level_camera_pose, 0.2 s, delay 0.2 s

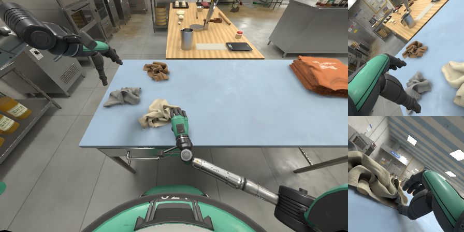R -4 488 357, -15 57 80, -11 -82 56, 34, tips 15 22 124, 21 71 125, 4 72 125, -13 72 122, -28 74 109. L -236 253 404, 4 99 16, -25 17 -95, 96, tips 15 12 123, 21 -102 126, 4 -106 125, -13 -107 121, -28 -105 102. Base. Head 0 48. Camera 1323, 0 80 60, 100 0 0
R499622339485557580489418556034t500500500i500500500m500500500r500500500l500500500 L441563351504599516475517405096t500500500i500500500m500500500r500500500l500500500 B500500500 E500500

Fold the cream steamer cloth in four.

R499622343485557580489418556035 Li500496498r500499500
